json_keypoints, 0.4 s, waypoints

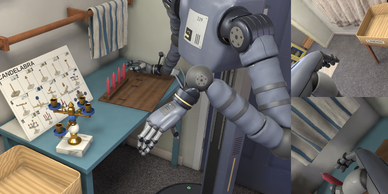R 104 -686 100, 100 0 -3, 0 -100 0, 34, tips 15 23 124, 24 71 126, 6 72 125, -10 40 66, -21 39 60. L 386 278 313, 0 0 -100, -100 0 0, 96, tips 15 12 123, 21 -105 124, 4 -107 125, -13 -107 122, -28 -104 102. Base. Camera 735 935 882, -36 -79 -49, -91 40 3
{"right": {"points": [-15.8, -685.7, 103.8, 104.2, -658.9, 99.6, 104.1, -712.7, 99.7], "thumb": [15.2, 22.6, 124.5], "index": [23.7, 71.1, 125.7], "middle": [6.2, 71.5, 125.5], "ring": [-9.9, 40.4, 66.1], "little": [-21.3, 39.2, 59.8]}, "left": {"points": [386.7, 278.1, 432.5, 328.5, 278.5, 312.6, 444.5, 278.1, 312.5], "thumb": [15.0, 12.3, 123.0], "index": [21.1, -104.9, 124.5], "middle": [4.2, -106.6, 125.4], "ring": [-12.6, -106.9, 121.5], "little": [-28.2, -104.4, 102.2]}, "base": [0.0, 0.0, 0.000]}

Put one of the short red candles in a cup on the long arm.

{"right": {"points": [12.8, -686.0, 104.3, 132.7, -659.1, 99.7, 132.7, -713.0, 99.7], "thumb": [15.4, 22.3, 124.9], "index": [23.5, 71.5, 126.0], "middle": [6.1, 71.7, 125.6], "little": [-21.0, 39.2, 59.9]}, "left": {"points": [386.6, 278.2, 432.6, 328.5, 278.6, 312.7, 444.5, 278.2, 312.5], "thumb": [15.0, 12.0, 123.1], "index": [21.0, -105.0, 124.2], "middle": [4.5, -105.8, 124.6]}}
